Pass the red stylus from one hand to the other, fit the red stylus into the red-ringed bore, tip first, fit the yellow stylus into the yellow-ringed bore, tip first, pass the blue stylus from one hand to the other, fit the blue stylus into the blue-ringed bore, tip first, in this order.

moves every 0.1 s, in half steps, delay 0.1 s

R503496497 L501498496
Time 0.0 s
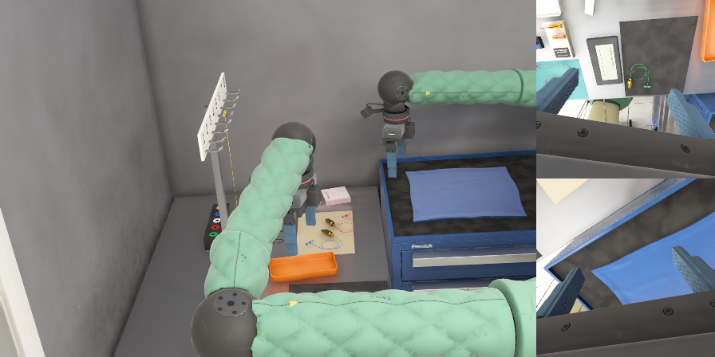C526 R565714687500600500536500593110e687682710 L498699581500600500536500593110e471660459

hold
hold
hold
hold
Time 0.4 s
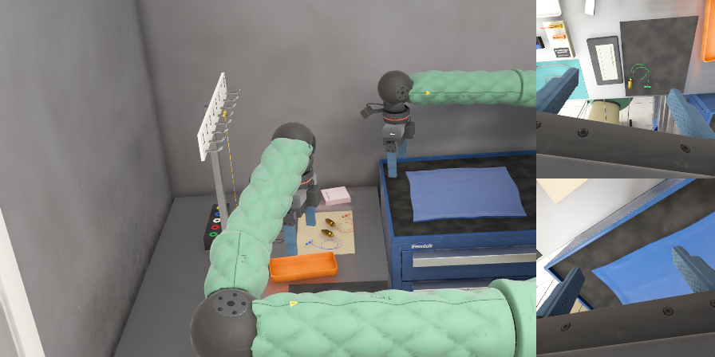C526 R565714687500600500536500593110e687682710 L498699581500600500536500593110e471660459

hold
hold
hold
hold
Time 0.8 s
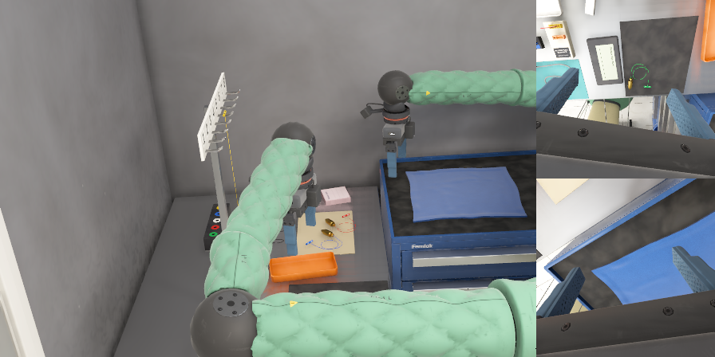C526 R565714687500600500536500593110e687682710 L498699581500600500536500593110e471660459

hold
hold
hold
hold
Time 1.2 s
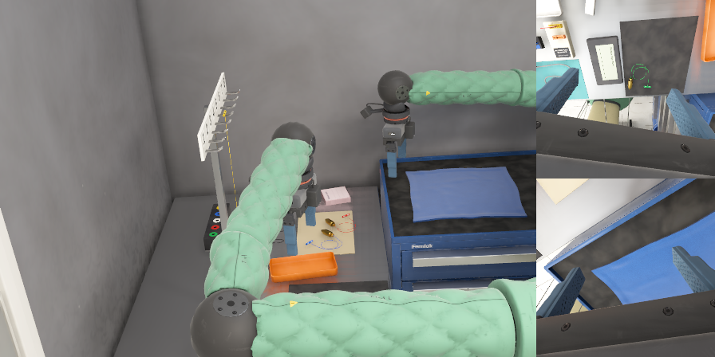C526 R565714687500600500536500593110e687682710 L498699581500600500536500593110e471660459

hold
hold
hold
hold
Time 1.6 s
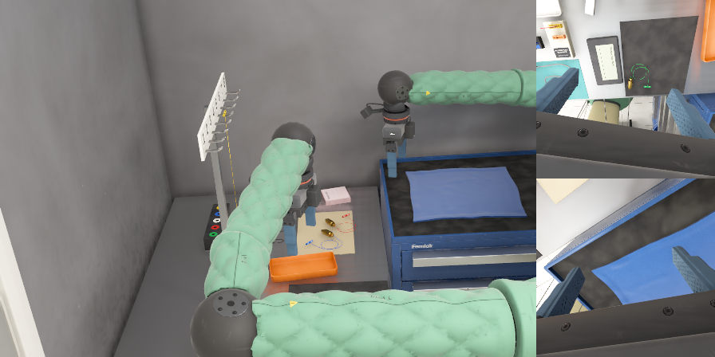C526 R565714687500600500536500593110e687682710 L498699581500600500536500593110e471660459

hold
hold
hold
hold
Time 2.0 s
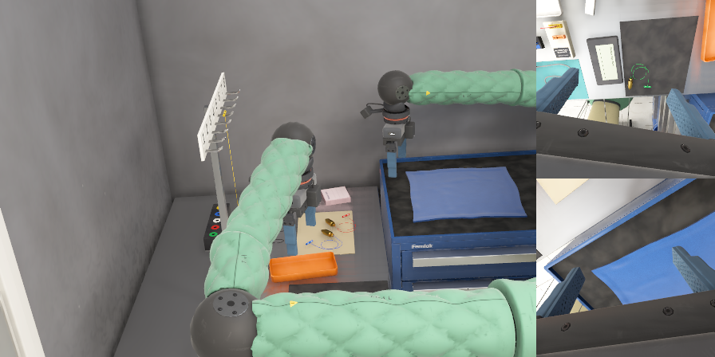C526 R565714687500600500536500593110e687682710 L498699581500600500536500593110e471660459

hold
hold
hold
hold
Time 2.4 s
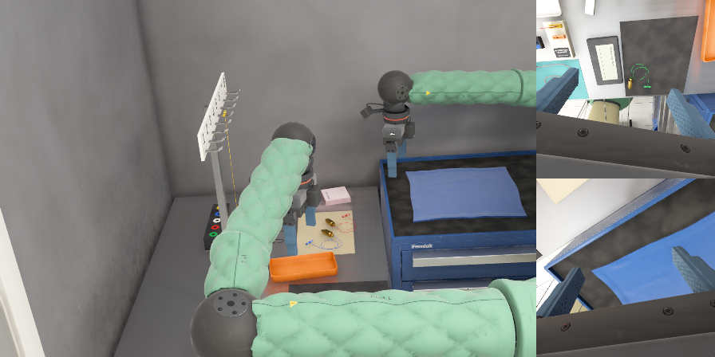C526 R565714687500600500536500593110e687682710 L498699581500600500536500593110e471660459

hold
hold
hold
hold
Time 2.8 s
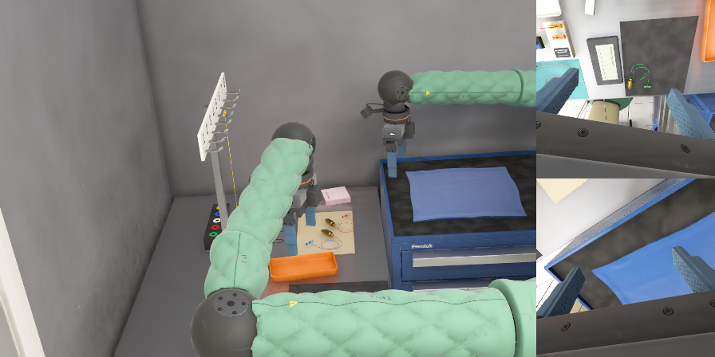C526 R565714687500600500536500593110e687682710 L498699581500600500536500593110e471660459

hold
hold
hold
hold
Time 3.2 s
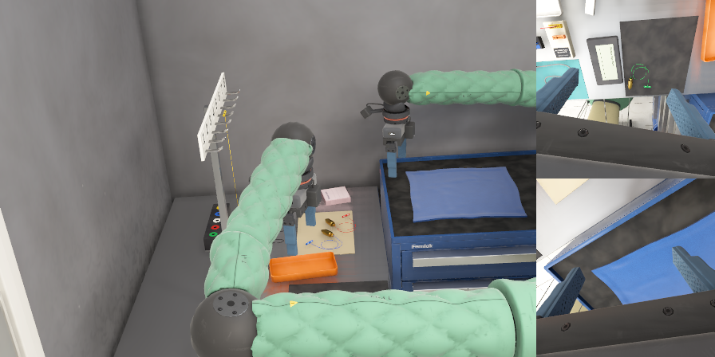C526 R565714687500600500536500593110e687682710 L498699581500600500536500593110e471660459

hold
hold
hold
hold
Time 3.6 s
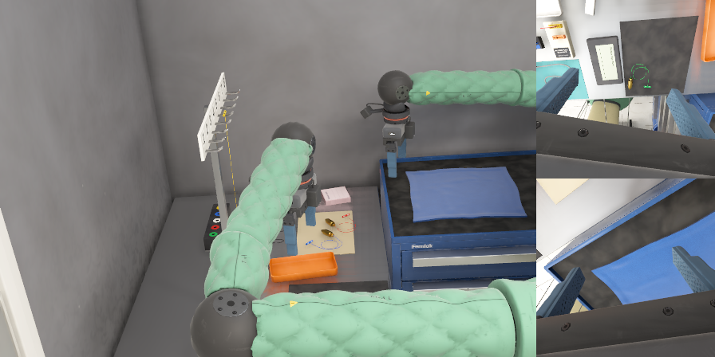C526 R565714687500600500536500593110e687682710 L498699581500600500536500593110e471660459

hold
hold
hold
hold
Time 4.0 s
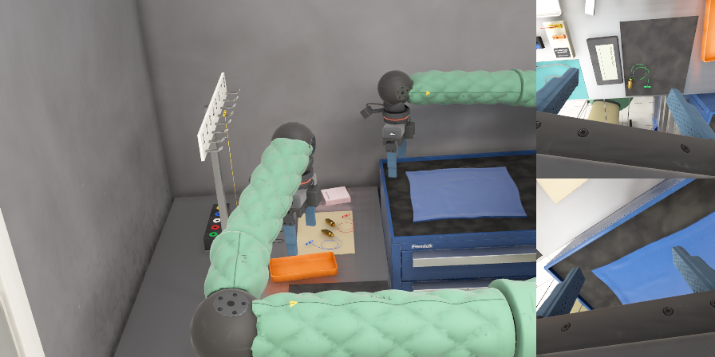C526 R565714687500600500536500593110e687682710 L498699581500600500536500593110e471660459

hold
hold
hold
hold
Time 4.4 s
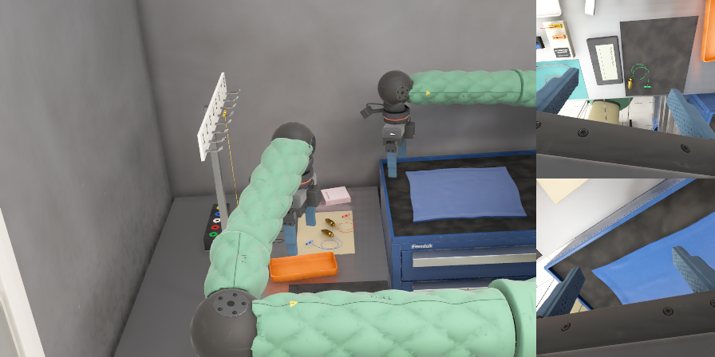C526 R565714687500600500536500593110e687682710 L498699581500600500536500593110e471660459

hold
hold
hold
hold
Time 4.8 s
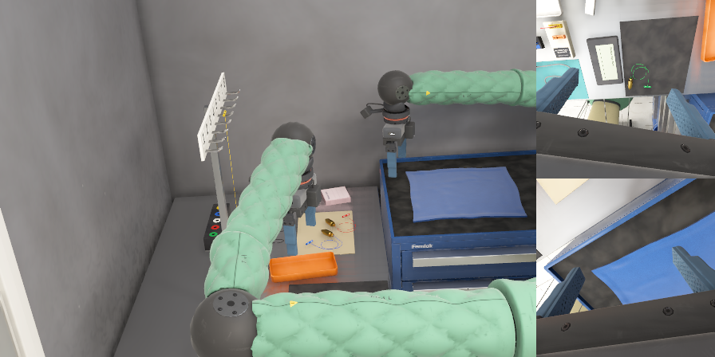C526 R565714687500600500536500593110e687682710 L498699581500600500536500593110e471660459

hold
hold
hold
hold
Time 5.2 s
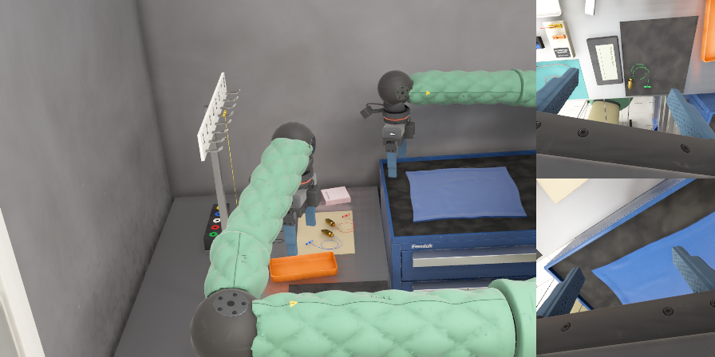C526 R565714687500600500536500593110e687682710 L498699581500600500536500593110e471660459

hold
hold
hold
hold
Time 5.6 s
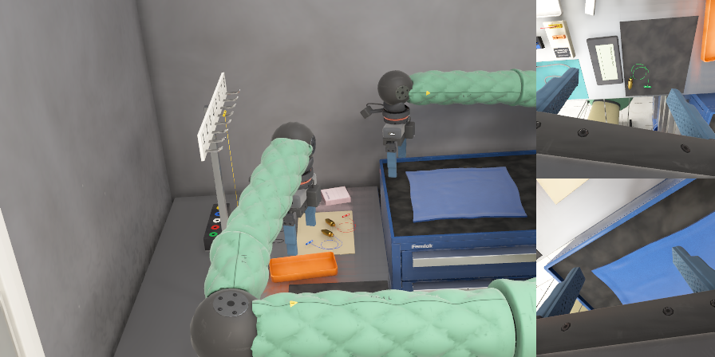C526 R565714687500600500536500593110e687682710 L498699581500600500536500593110e471660459

hold
hold
hold
hold
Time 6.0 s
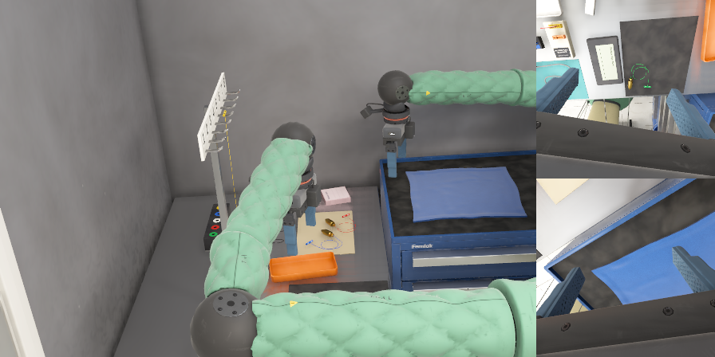C526 R565714687500600500536500593110e687682710 L498699581500600500536500593110e471660459

hold
hold
hold
hold
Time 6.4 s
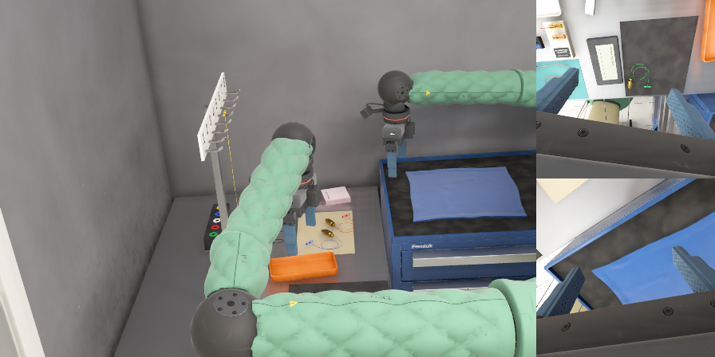C526 R565714687500600500536500593110e687682710 L498699581500600500536500593110e471660459

hold
hold
hold
hold
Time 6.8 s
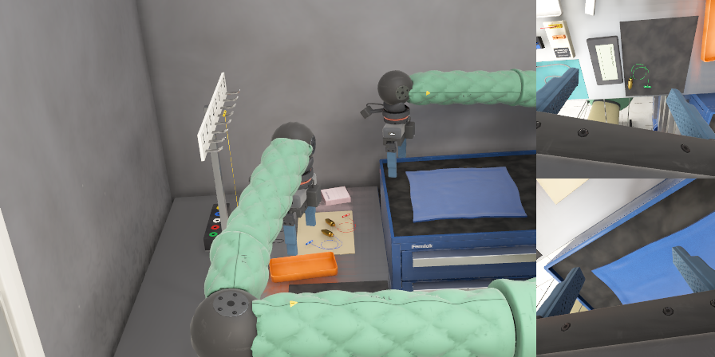C526 R565714687500600500536500593110e687682710 L498699581500600500536500593110e471660459

hold
hold
hold
hold
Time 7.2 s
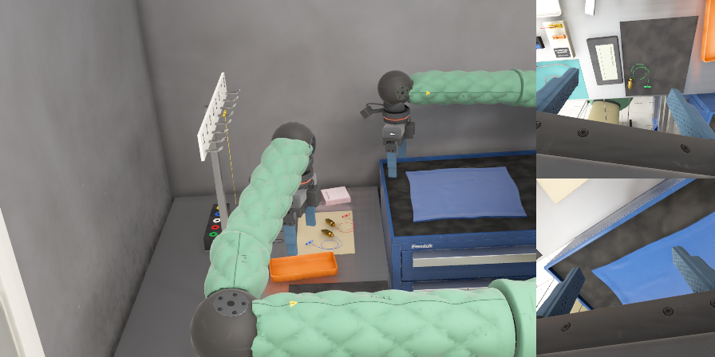C526 R565714687500600500536500593110e687682710 L498699581500600500536500593110e471660459

hold
hold
hold
hold
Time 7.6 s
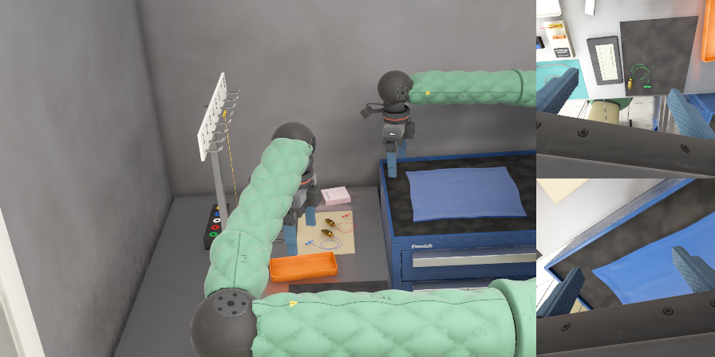C526 R565714687500600500536500593110e687682710 L498699581500600500536500593110e471660459

hold
hold
hold
hold
